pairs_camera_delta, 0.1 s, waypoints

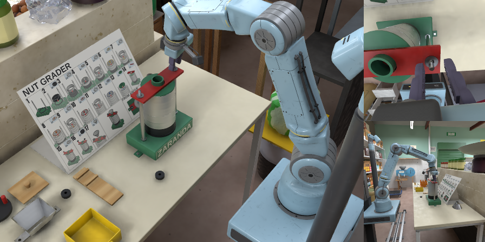R -28 -171 1365, -10 64 76, 51 -62 60, 29. Base. Camera 1091, 0 -71 -70

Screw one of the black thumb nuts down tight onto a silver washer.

position x=+0 y=-5 z=-10 rotation rx=-0.3 ry=+0.0 rz=-0.4 | base forward=+0 left=+0 turn_left=+0.0
